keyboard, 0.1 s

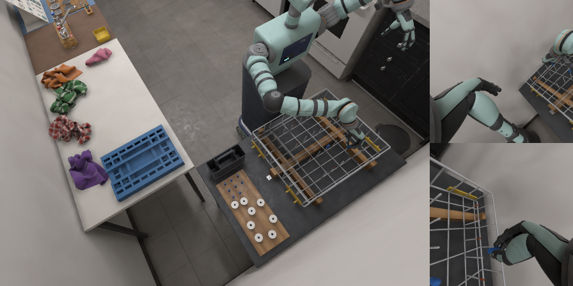R 518 1034 474, -16 94 -30, 89 1 -45, 4, tips 13 32 104, 20 49 105, 5 47 105. L 643 735 785, 0 100 0, -52 0 85, 81, tips 13 10 103, 18 -89 104, 3 -90 105. Base. Camera 2101, -9 89 44, 100 10 0

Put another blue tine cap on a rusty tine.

R> d23 f4 w7 q2 x4
